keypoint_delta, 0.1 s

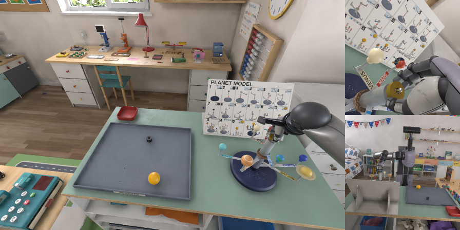R 357 410 355, 0 100 1, 52 -1 85, 21, tips 12 22 104, 20 56 106, 5 56 105, -9 36 47. Base. Head -8 41. Camera 1442, 0 65 76, 100 0 0

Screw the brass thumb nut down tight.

R500500501508499509492500488t500499500i500501500m500501500r500500501 B500500500
